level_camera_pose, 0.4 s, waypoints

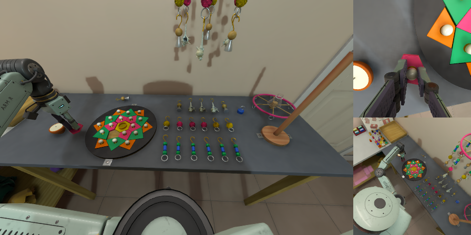R -464 396 351, 0 100 0, 95 0 -32, 16. Base. Head -13 45. Camera 463, 0 70 71, 100 0 0
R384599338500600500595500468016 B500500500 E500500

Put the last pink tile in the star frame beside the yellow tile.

R410596336500600501599499517000
